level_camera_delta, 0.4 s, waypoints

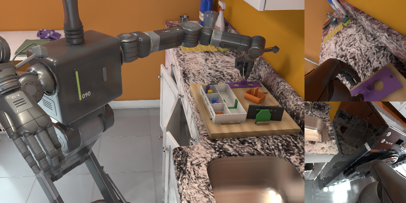R -225 398 460, 0 100 0, 76 0 -65, 96, tips 15 -12 123, 21 106 124, 4 106 125, -13 107 122, -28 104 102. L 470 662 1352, 0 100 0, 8 0 -100, 24, tips 15 -27 124, 24 -66 125, 6 -66 125, -10 -40 66, -21 -39 59. Base. Camera 1663, 0 52 86, 100 0 0

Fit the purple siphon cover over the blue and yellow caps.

L500534498500500500501t500500500i500500500m500500500l500500500 B500500500
